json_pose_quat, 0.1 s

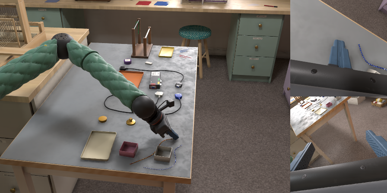R 651 -95 1019, -8 95 -30, 99 4 -14, 110. L 564 913 816, 35 51 -78, 83 -56 0, 0. Camera 1225 112 1653, -61 59 -53, 70 71 -2
{"right": {"position": [0.651, -0.095, 1.019], "rotation": [0.463, -0.590, -0.551, -0.366], "gripper": 0.110}, "left": {"position": [0.564, 0.913, 0.816], "rotation": [0.154, -0.835, -0.440, -0.291], "gripper": 0.000}}

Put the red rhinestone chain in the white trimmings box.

{"right": {"position": [0.652, -0.094, 1.019], "rotation": [0.463, -0.589, -0.552, -0.367]}, "left": {"position": [0.561, 0.909, 0.824], "rotation": [0.154, -0.835, -0.441, -0.290], "gripper": 0.003}}
